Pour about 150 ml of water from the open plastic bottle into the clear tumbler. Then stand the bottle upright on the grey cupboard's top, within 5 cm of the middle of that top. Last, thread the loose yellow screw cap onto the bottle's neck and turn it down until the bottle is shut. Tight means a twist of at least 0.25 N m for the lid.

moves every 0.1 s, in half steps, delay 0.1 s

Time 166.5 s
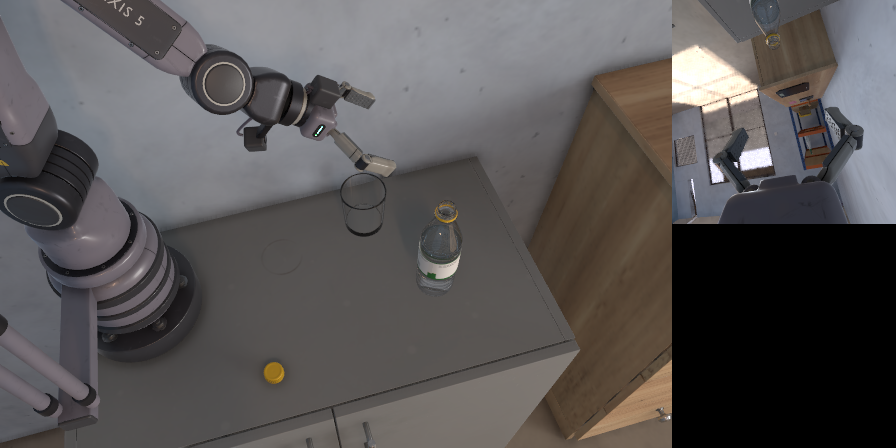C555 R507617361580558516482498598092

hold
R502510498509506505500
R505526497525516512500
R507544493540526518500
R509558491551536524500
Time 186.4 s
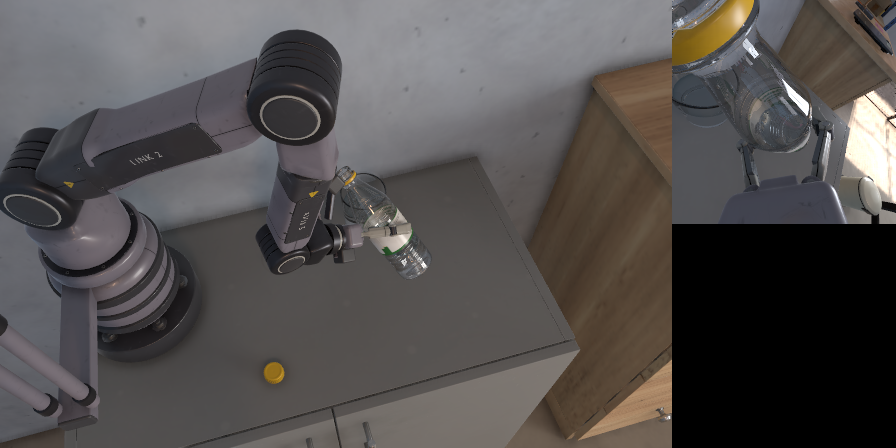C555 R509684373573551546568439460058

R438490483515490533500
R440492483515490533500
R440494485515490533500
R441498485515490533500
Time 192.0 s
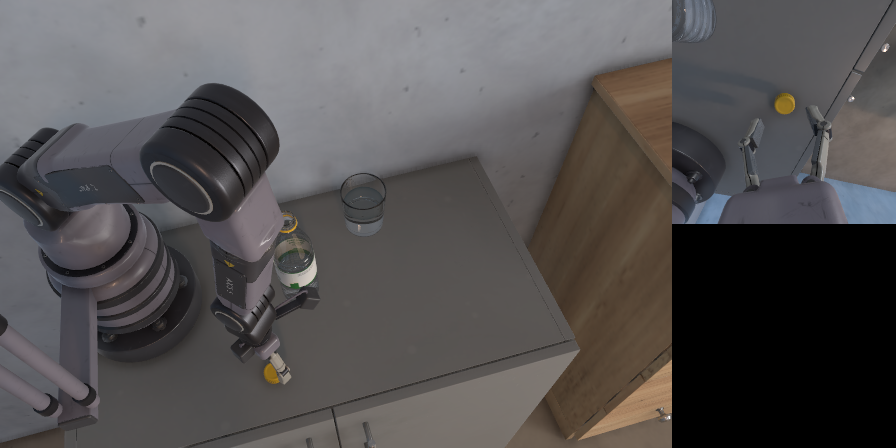C555 R464701326500600500574500432056

R498534500
R500524500
R500514500
hold
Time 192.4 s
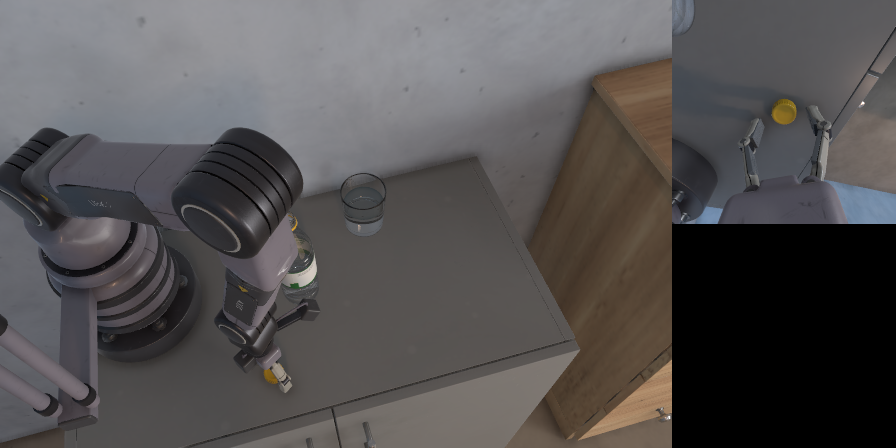C555 R464708326500600500574500432056

hold
R500498500500500500460
R500500500500500500460
R500500500500500500460
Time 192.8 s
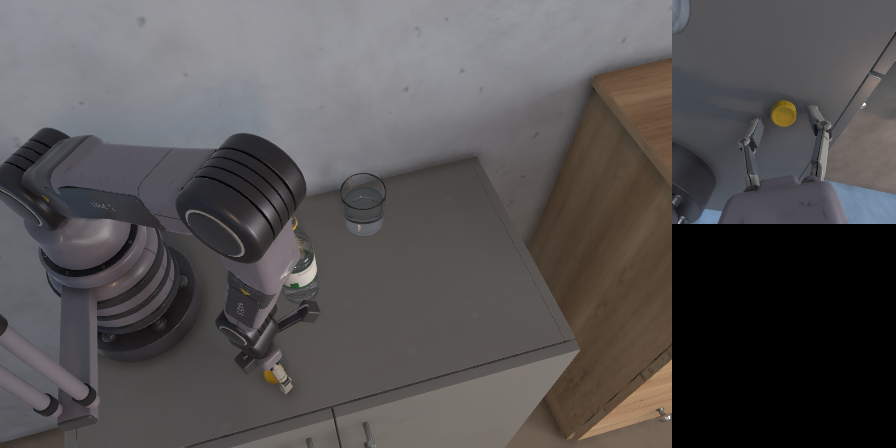C555 R464709326500600500574500432055

R500500500500500500460
R500500500500500500460
R500500500500500500466
hold
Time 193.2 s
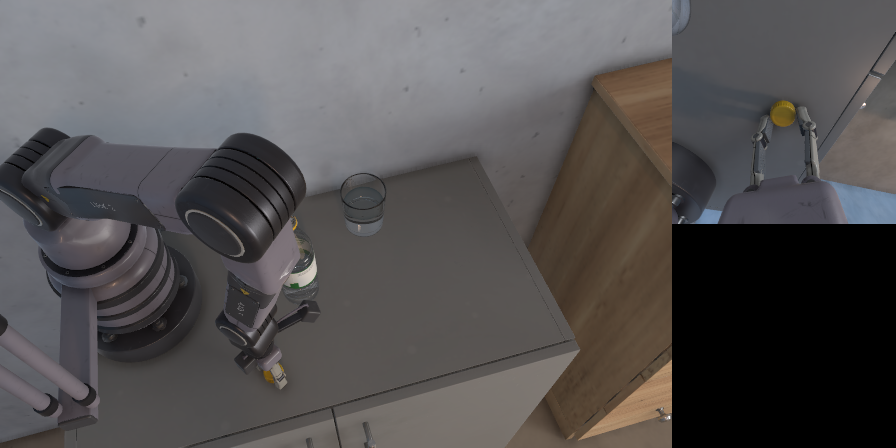C555 R464709326500600500574500432031

hold
hold
hold
R504472513500478500500
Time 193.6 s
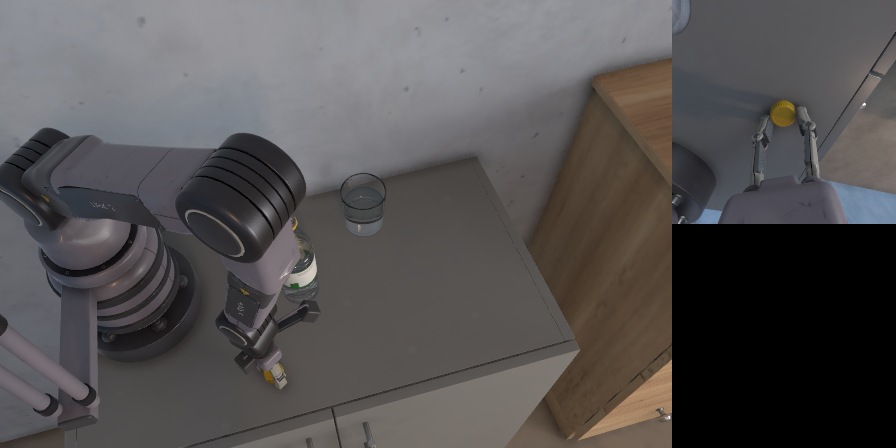C555 R464709326500600500574500432030

R507444523500454500500
R508420531500438500500
R507408533500428500500
R508398531500422500500
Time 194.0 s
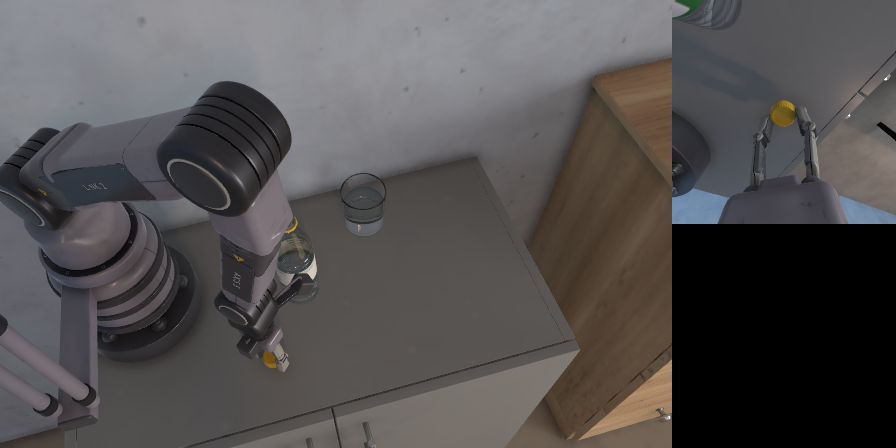C555 R465699330500600500589500455030

R506398525502422500500
R505402523502424500500
R505404519500426500500
R505404519500426500500
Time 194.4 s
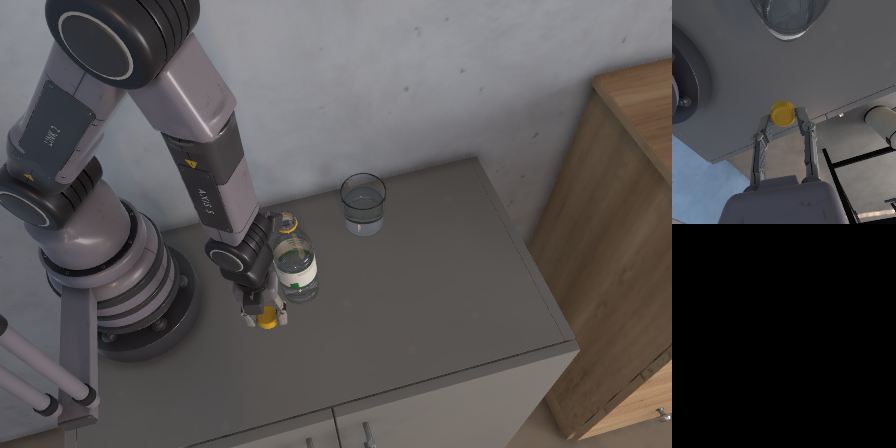C555 R466677336500600500599500510030

R507400521502424500500
R510410540502422500500
R515426561502422500500
R519458578500424500500
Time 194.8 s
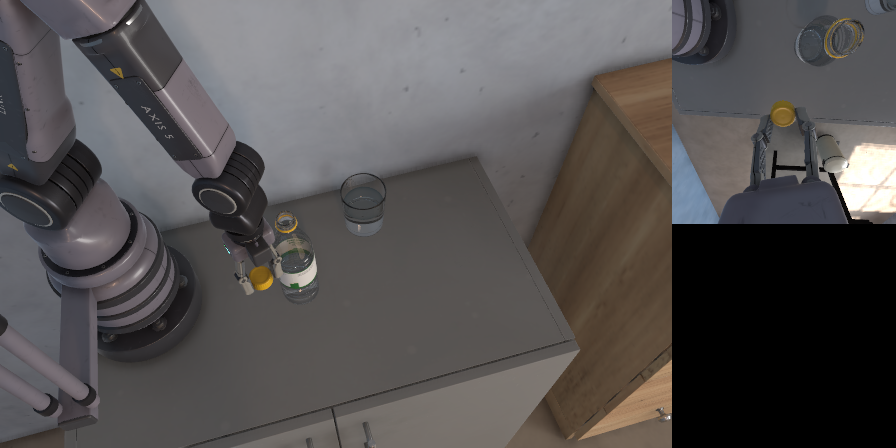C555 R468659340500600500583500555030

R522488586500428500500
R519504578502440500500
R516508559502454500500
R511506536500474500500
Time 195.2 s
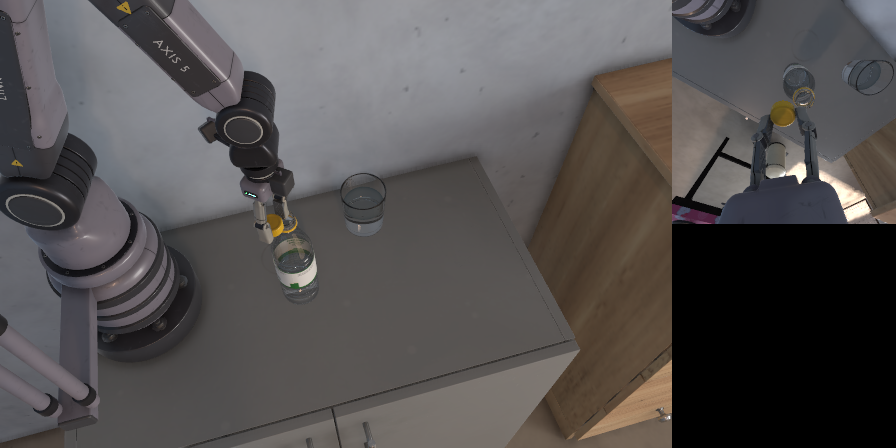C555 R472652359500600500539500592030

R504504515500490500500
hold
hold
R508500501
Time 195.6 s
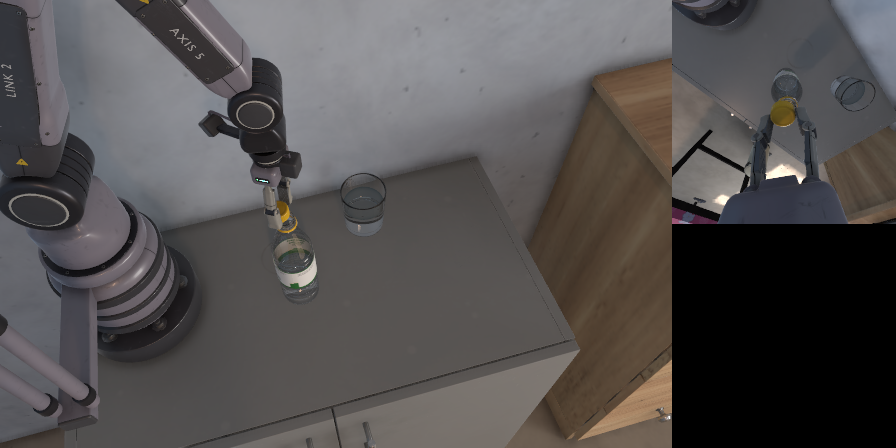C555 R473652363500600500527500596030

R514500502
R512500504
hold
hold
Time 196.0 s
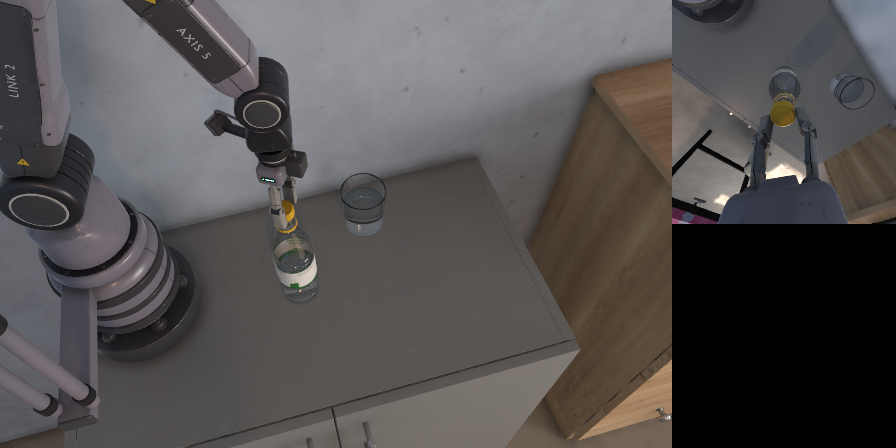C555 R475652364500600500527500596030

hold
R500502500
R500506500
R500510500
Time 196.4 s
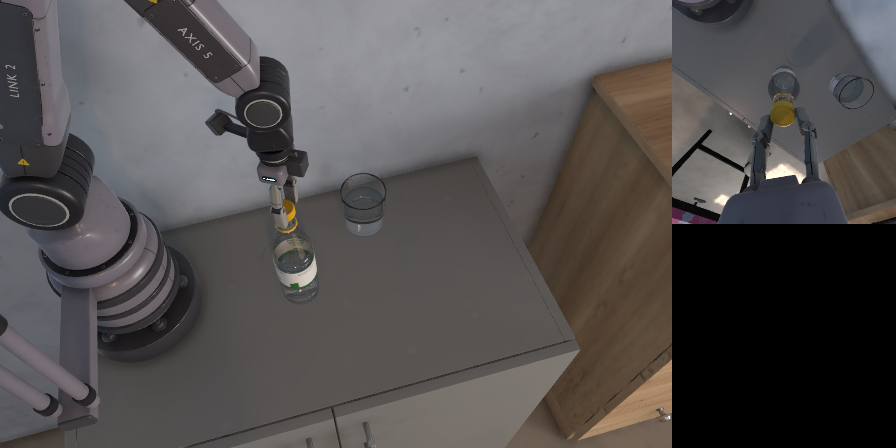C555 R475653364500600500527500596030

R500510500
R500508500
R500508500
R500508500
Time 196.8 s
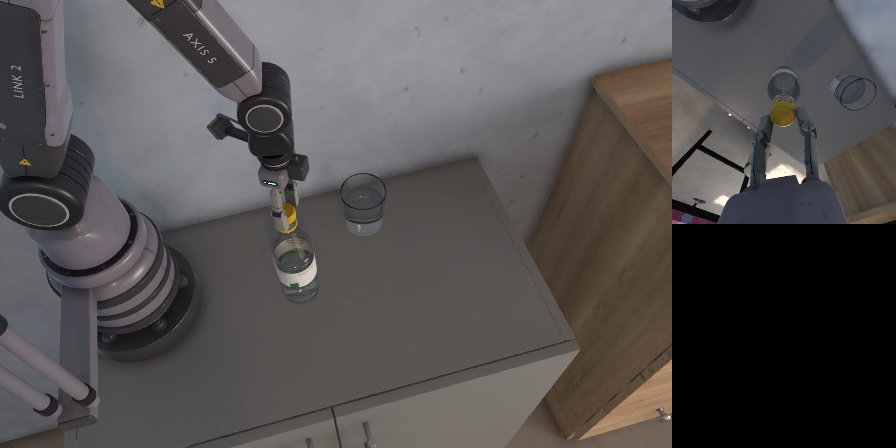C555 R475655364500600500527500596030

R500510500
R500510500
R500500500
hold
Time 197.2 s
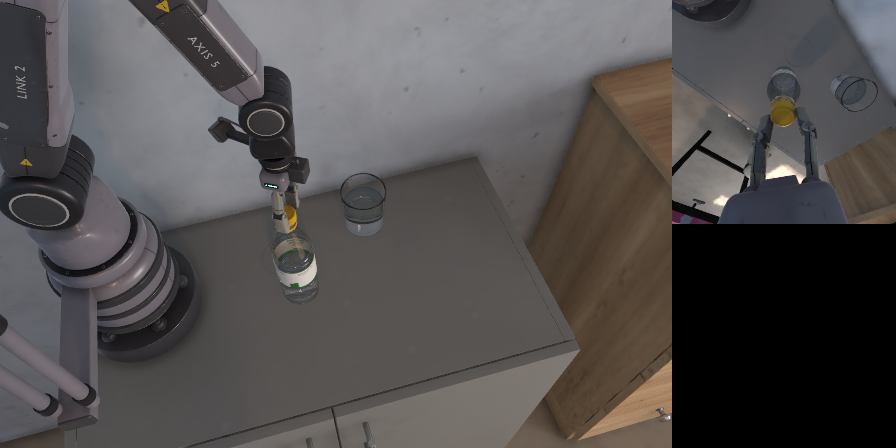C555 R475656364500600500527500596031

hold
hold
hold
hold
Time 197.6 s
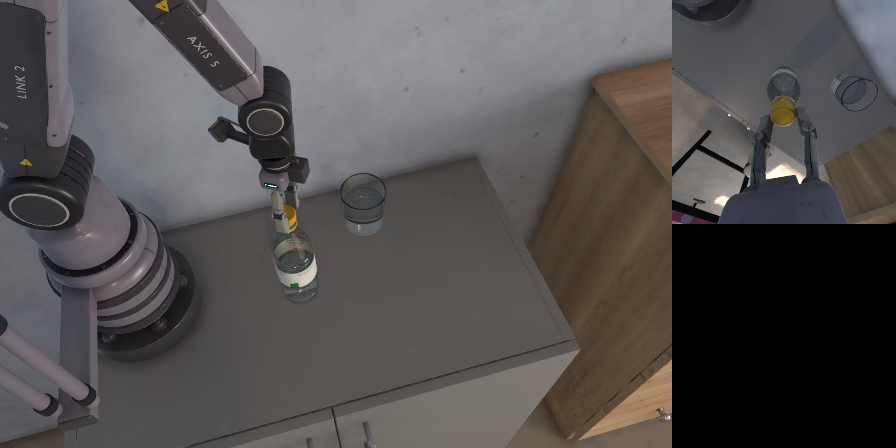C555 R475656364500600500527500596030

hold
R500498502
hold
hold
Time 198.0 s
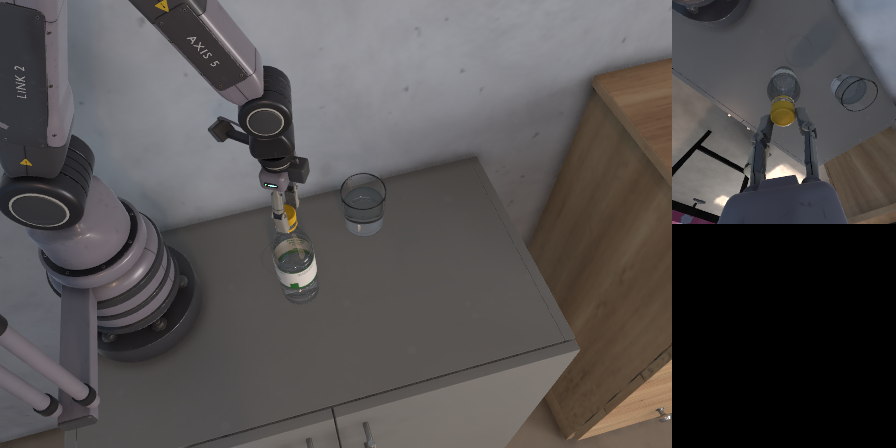C555 R475656364500600500527500596030

hold
R498502500
R498506500
R500508500
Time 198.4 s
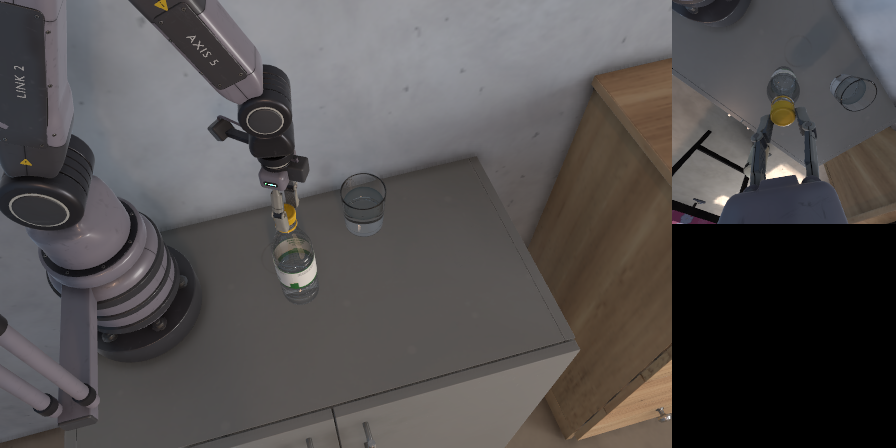C555 R475656364500600500527500596030

R500508500
R500508500
R500508500
R500500500
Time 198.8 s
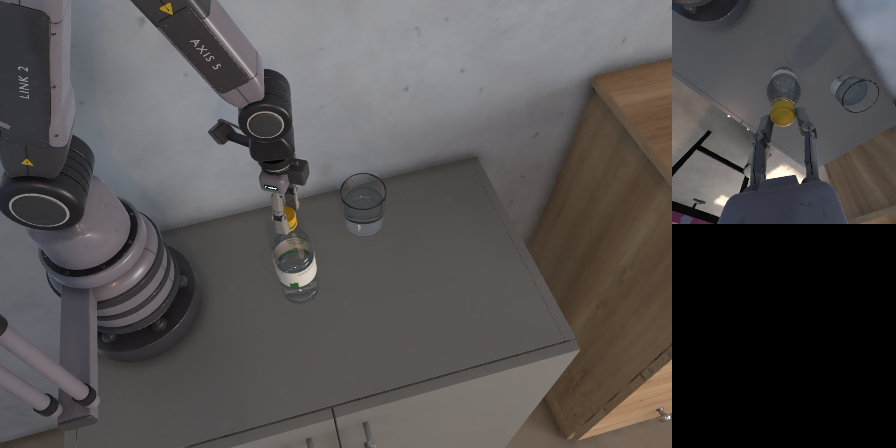C555 R475657364500600500527500596030

hold
hold
hold
hold
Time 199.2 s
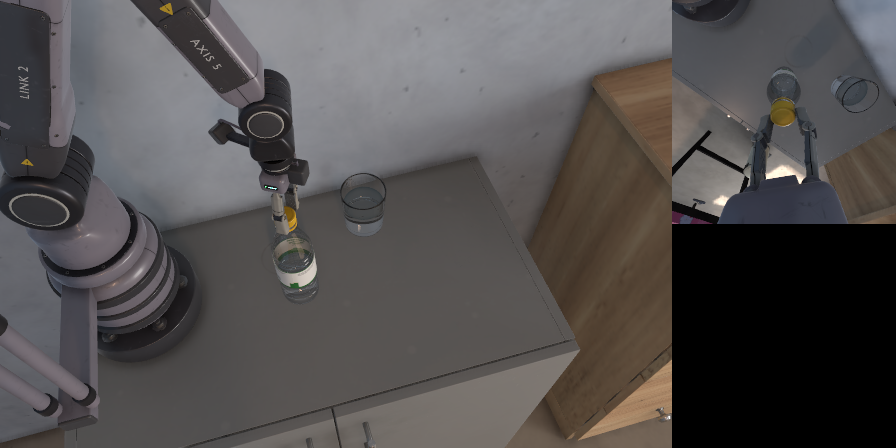C555 R475657364500600500527500596030

hold
R500502500
R500512500
R500520500500512500500
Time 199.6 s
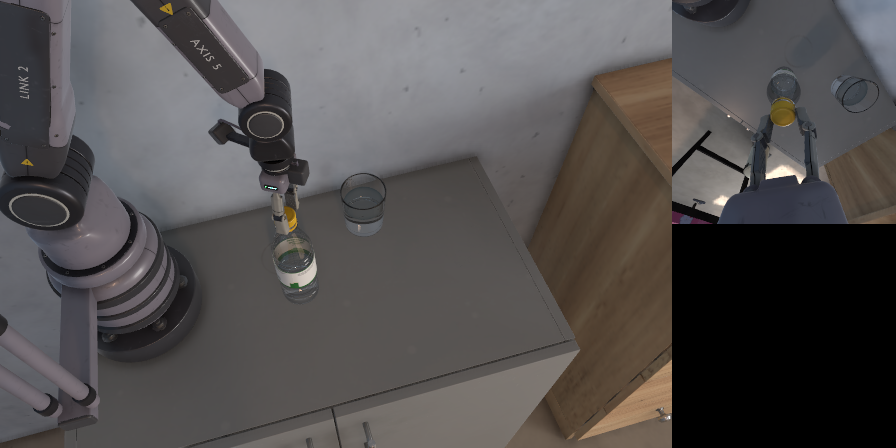C555 R475657364500600500527500596030

R498518500500550500500
R500514500500584500500
R500512500500600500500
R500512500500604500500
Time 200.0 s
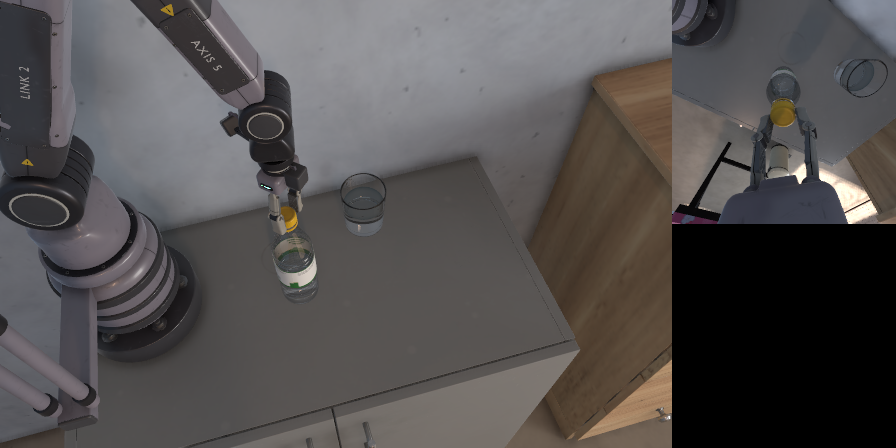C555 R475657364500600500556500583030

R500512500500604500500
R500512502500604498500
R498512500498602500500
R500512500498602500500
